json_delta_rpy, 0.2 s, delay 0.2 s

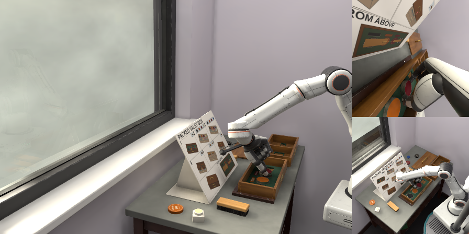R 465 118 42, -50 -26 -82, 46 -89 0, 29, tips 21 32 176, 22 102 178, 9 64 89, -14 60 79, -31 60 72. Base. Camera -90 1534 703, 58 -77 -27, -80 -60 1

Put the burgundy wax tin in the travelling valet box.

{"arm": {"position": {"x": -0.1, "y": -0.1, "z": -0.4}, "grip": 0.10}}
